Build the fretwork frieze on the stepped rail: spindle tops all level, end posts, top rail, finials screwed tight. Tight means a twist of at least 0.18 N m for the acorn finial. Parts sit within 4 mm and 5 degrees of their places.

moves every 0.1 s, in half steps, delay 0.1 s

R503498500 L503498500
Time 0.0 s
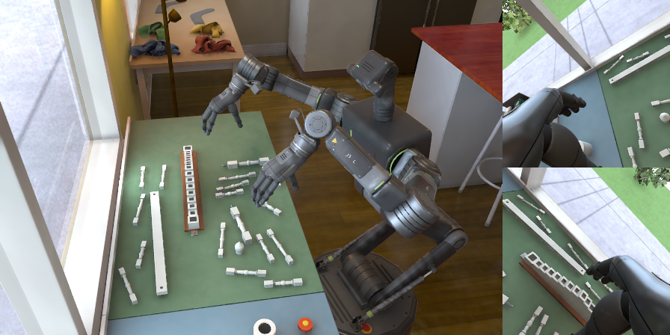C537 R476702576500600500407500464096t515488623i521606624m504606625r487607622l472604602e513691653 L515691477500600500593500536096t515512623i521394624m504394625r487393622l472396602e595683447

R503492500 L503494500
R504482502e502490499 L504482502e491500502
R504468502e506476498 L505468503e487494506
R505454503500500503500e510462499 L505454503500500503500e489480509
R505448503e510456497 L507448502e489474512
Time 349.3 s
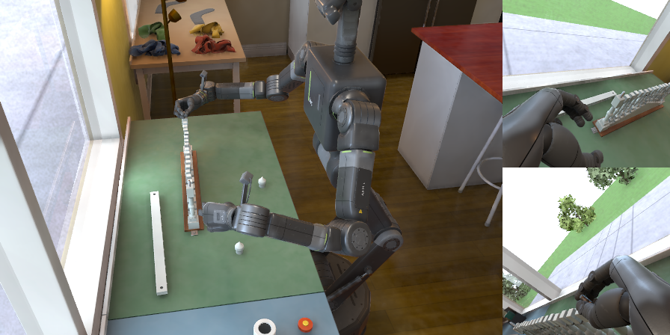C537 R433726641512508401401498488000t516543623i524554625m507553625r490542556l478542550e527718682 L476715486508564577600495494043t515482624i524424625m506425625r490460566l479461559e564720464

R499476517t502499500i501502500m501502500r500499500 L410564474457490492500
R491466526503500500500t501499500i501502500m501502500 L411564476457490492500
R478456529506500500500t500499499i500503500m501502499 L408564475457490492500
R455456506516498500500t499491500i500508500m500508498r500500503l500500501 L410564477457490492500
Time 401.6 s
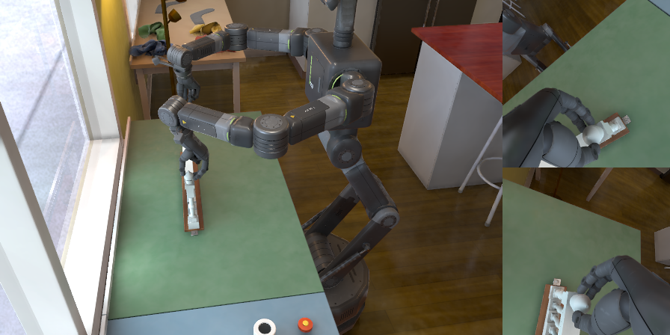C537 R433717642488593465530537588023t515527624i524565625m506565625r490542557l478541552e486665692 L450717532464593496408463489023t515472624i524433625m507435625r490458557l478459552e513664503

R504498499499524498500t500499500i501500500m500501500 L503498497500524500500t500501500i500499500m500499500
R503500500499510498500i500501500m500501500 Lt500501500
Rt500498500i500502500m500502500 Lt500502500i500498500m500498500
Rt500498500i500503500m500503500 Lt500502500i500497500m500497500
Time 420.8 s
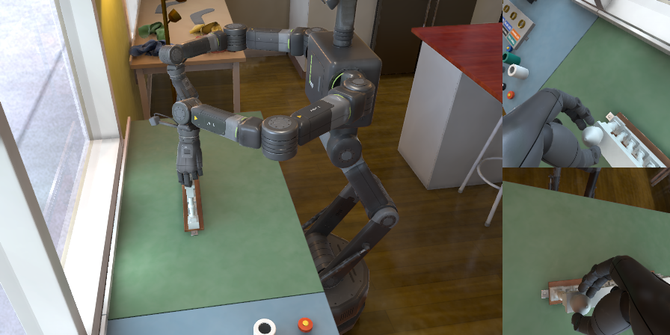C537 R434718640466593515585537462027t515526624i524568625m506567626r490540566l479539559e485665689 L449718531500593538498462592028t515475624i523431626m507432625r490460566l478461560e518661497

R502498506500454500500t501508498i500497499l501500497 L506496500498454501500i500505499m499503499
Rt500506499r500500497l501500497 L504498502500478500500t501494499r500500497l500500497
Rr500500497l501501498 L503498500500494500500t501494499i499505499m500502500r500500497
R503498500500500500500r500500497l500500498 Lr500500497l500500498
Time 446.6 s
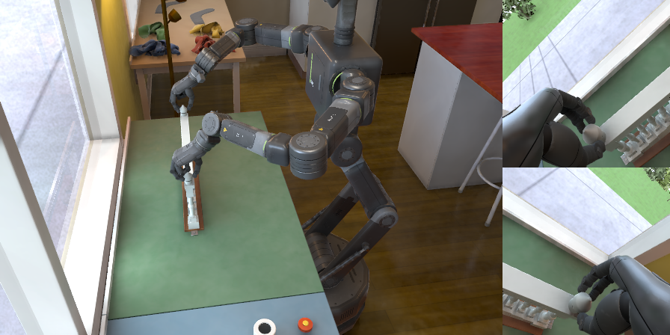C537 R433719641500600501400500498024t508528623i523567625m501566625r490543556l478541551e496667711 L449719531500600500600500502024t524473624i525431626m506437625r490457556l478458551e536665483

Rt505492501i500511499m503508500r500498506l501498505 Lt493509501i499494500m500485500r500502506l501501504
Rt504496501i501504500m504504500r500499504l501499503 Lt495504500m500494500r500501504l500500505
Rt503499501l501500502 Lt497500500m500501500l501501505
Rr500500502l500500502 Lr500500502
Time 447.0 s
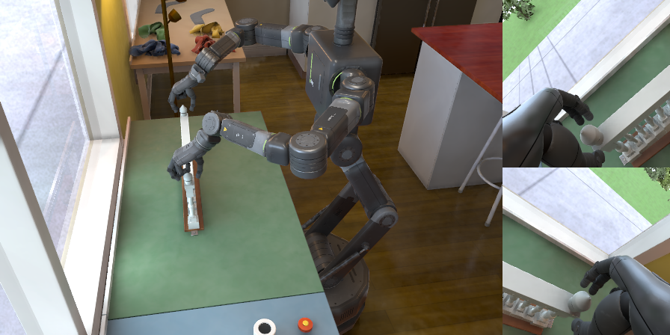C537 R433719641500600500400500498044t513518624i523578625m504576625r490540561l478539555e496667711 L449719532500600500600500501045t517483624i524424626m506421625r490460561l478460555e536665483

Ri500499500l500500502 Li499501499r500500502l501501503
Rr500500502 Lr500500502
Rr500500502l501500502 Lr500500502
Rr500500502 Lr500500502
Rr500500502l500500502 Lr500500502
Rl500500501
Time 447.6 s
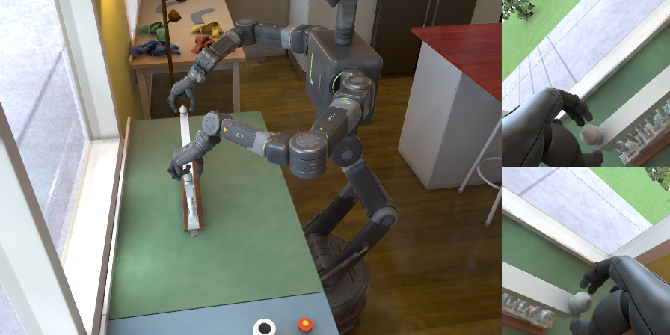C537 R433719641500600500400500498044t514518624i524576625m506576625r490540566l478539559e496667711 L449719532500600500600500501043t516482624i523425625m506424625r490460566l479461560e536665483

hold
hold
L504498502
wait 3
R503498500500488500500
R501496502500474500500
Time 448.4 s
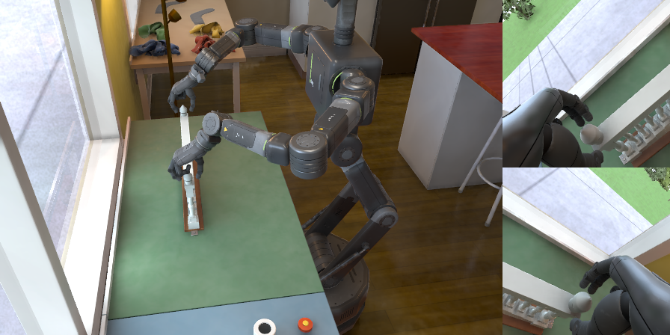C537 R433719641500600500400500498044t514518624i524576625m506576625r490540566l478539559e496667711 L449719532500600500600500501043t516482624i523425625m506424625r490460566l479461560e536665483

R501496502500456500500
R501496502498444501500t501503500i500498500m500498500
R500496500498436501500t500509500i500492500m500492500
R500496500498436501500t500512500i500489500m500488500
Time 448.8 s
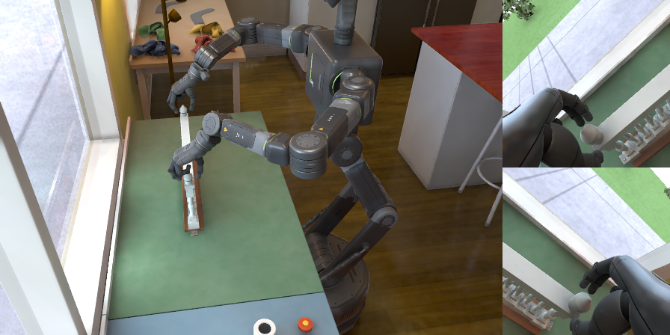C537 R433719641500600501403500474042t515518624i524576625m506576625r490540566l478539559e499667714 L449719532500600500600500501043t516482624i523425625m506424625r490460566l479461560e536665483

R500496500500446500500t500502500i499500500m500499500
R500496500500460500500t501506498i499498499m500498499r500500499l500500499
R500496500500478500500t501508498i499496499m500497499r500500497l501500497
R503498500500490500500
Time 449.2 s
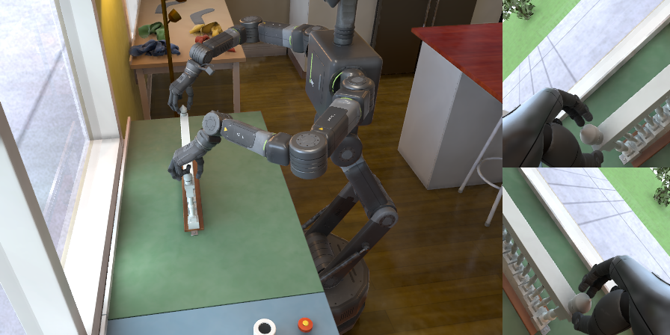C537 R432719641500600500418500442028t515526624i523570625m506569625r490540566l478539559e501667717 L449719532500600500600500501043t516482624i523425625m506424625r490460566l479461560e536665483

Ri500497500r500500497l501501497
Rr500500497
Rm500497499r500500497l500500498
Rt501516495i499493498m500492497r500500497l500500498
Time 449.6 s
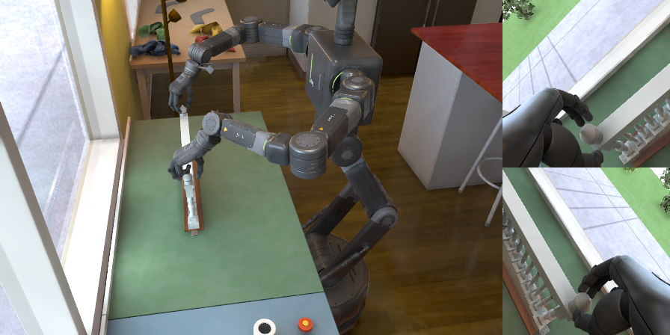C537 R432719641500600500421500439023t515529624i523567625m506567625r490540562l479540556e501667717 L449719532500600500600500501043t516482624i523425625m506424625r490460566l479461560e536665483

Rt503530488i498486495m500486494r500501498l500501498
Rt504539481i498481493m499481491r500501498
Ri498481493r500501498l500501498
R502496499500510500500t505538481i498480493
R501498502500526500500r500501498e496490498
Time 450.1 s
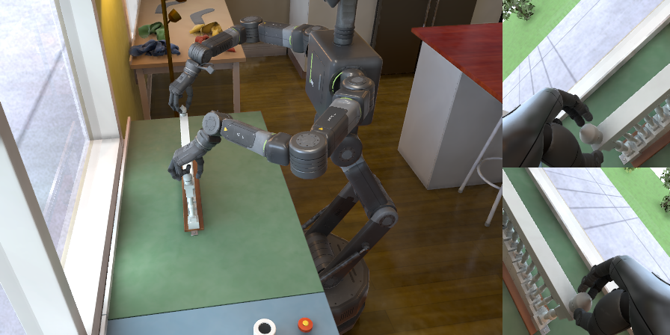C537 R432719641500600500421500439019t515531623i524565624m505565624r490541558l478541552e501667717 L449719532500600500600500501043t516482624i523425625m506424625r490460566l479461560e536665483

R501498502500542500500m501481491l500501499 Le496492501
R500498503500548500500
R503498503500550500500r499501499
R503498503500550500500
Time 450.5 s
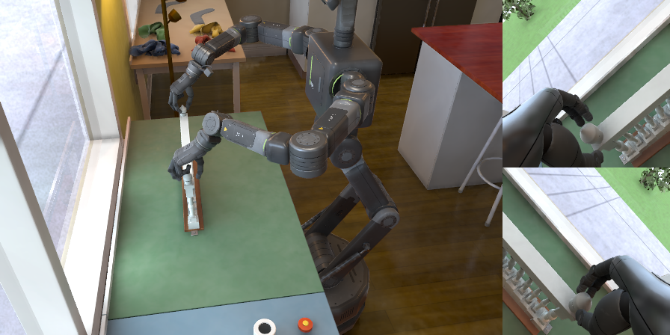C537 R432719641501600500408500461019t511531623i526564624m508566625r490542556l478542551e500666716 L449719532500600500600500501043t516482624i523425625m506424625r490460566l479461560e536664483

R503498503501552502500t511537482i495483494m497479491
R503498503501552502500t513537481r500501500
R502498506500542500500t516537481m498478490
hold
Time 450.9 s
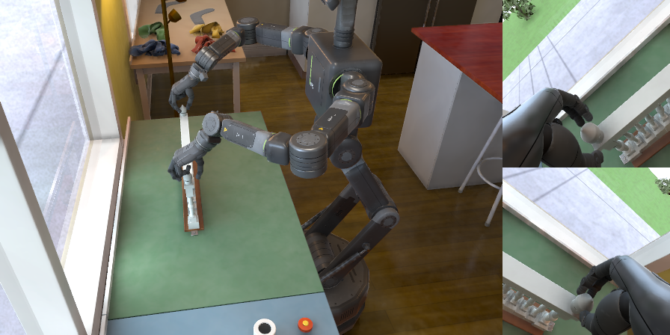C537 R433719640500600500400500491017t506532622i524562624m505567625r490543556l478542551e497667713 L449719532500600500600500501043t516482624i523425625m506424625r490460566l479461560e536664483

R501498507502510499500t520537481
hold
Rt521538480m497477489
Rt517530488i497488496m497482493
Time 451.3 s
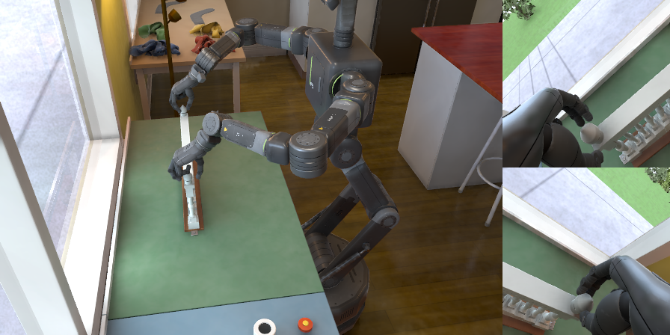C537 R433719640500600500400500497017t506532622i524562624m508567625r490543556l478542551e496667711 L449719532500600500600500501043t516482624i523425625m506424625r490460566l479461560e536664482

Rt506511498i499496499m500494498
Rt500499500i500501500m501500500
Rt500499500m501501500
Rt500499500i499502500m501502500
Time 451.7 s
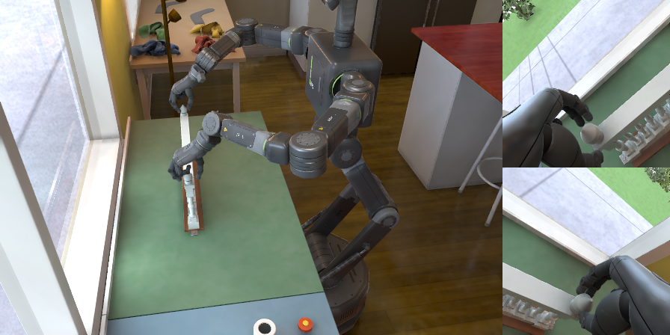C537 R433719640500600500400500498021t506530623i525564625m507568625r490543556l478542551e496667711 L449719532500600500600500501043t516482624i523425625m506424625r490460566l479461560e536664483

Rt500499500i499501500m501503500
Rt501494500i500505500m500506500r500499501l500499501
Rt505488501i500512500m499509500r500500503l500500503
Rt507490501i499512500m499506500r500498506l500499504
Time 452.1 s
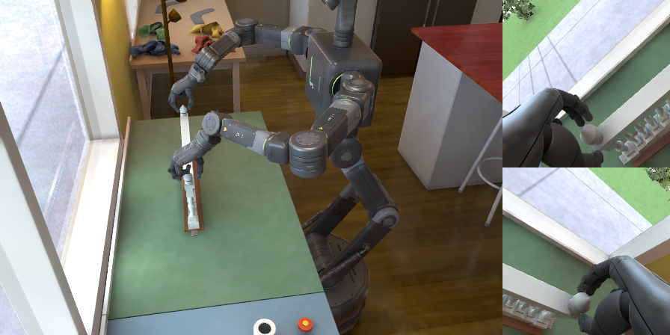C537 R433719641500600500400500498030t506526623i525568625m508573625r490542557l478542552e496667711 L449719532500600500600500501043t516482624i523425625m506424625r490460566l479461560e536664483

Rt506494501i499505500m499502500r500499503l501498506
R503498500t504498500m499498500r500497504
Rr500498503l500500502
Rr500499503l500500502
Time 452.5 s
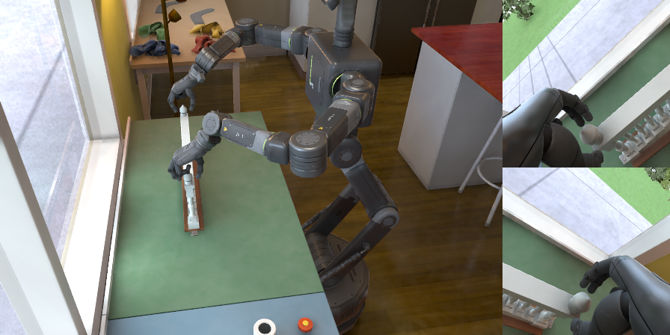C537 R433719641500600500400500498044t514518624i524576625m507576625r490540563l478540558e496667711 L449719532500600500600500501043t516482624i523425625m506424625r490460566l479461560e536664483

Rt501500500r500500502
hold
Rr500501501l501499501
R503490500r500501501 L503490500
R503478500 L503478500
R504454502 L506454500500498500500
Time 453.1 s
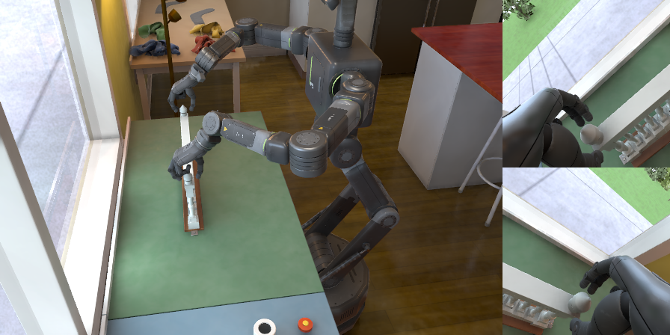C537 R433718641500600500400500498043t515518624i524576625m506575625r490540566l479539560e496667711 L449718532500600500600500501043t516482624i523425625m506424625r490460566l479461560e536664483

R507432505500496500500 L513428500500496500500
R515426508500486500500 L531424497500486500500
R530444517500474500500 L559442492500474500500
R542470522500464500500t500494500i500506500m500507500 L582470488500464500500t499506500i500493500m500494500
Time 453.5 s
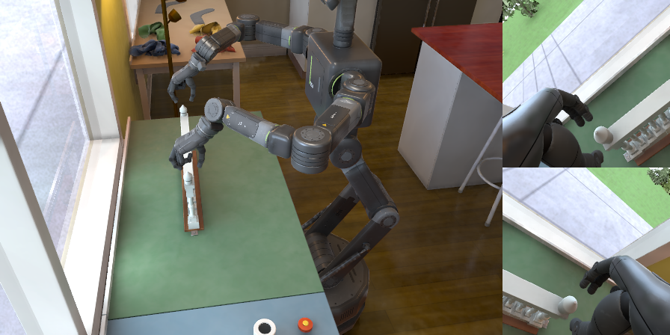C537 R434707642500600500400500493043t515518624i524576625m506575625r490540566l479539560e497663712 L453707532500600500600500507043t516482624i523425625m506424625r490460566l479461560e537660482

R546486524500458500500t500488500i500511500m500512500 L591484486500458500500t499512500i500488500m500488500e542490478
R546494524500456500500t500488500i500512500m500512500 L592492485500458500500t500512500i500488500m500488500e540490482
R543496524500456500500 L589494485500458500500t500508500
R543500524500458500500 L576498488499464498500
